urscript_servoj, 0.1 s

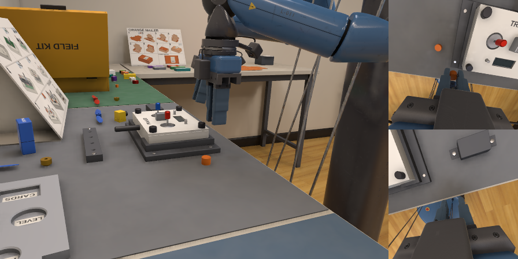R joints 1 -32 128 0 -81 -1, 293 -216 58, 25 0 -97, 0 -100 0, 25. L joints -30 -8 115 0 -107 35, 340 69 77, 0 0 -100, 9 -100 0, 17. Torso joints 765. Base. Camera 543 634 238, -26 -92 -30, -96 26 3
servoj([0.0113, -0.5631, 2.2294, 0.0066, -1.4137, -0.0158]) # right
rq_move(188) # right
servoj([-0.5190, -0.1458, 2.0145, -0.0056, -1.8671, 0.6103]) # left
rq_move(209) # left
set_torso([0.765])
set_base([0.000, 0.000, 0.0000])

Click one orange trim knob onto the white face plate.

servoj([-0.6163, -0.0298, 1.9173, -0.0010, -1.8858, 0.7088]) # left
rq_move(255) # left
set_base([0.000, 0.000, 0.0002])
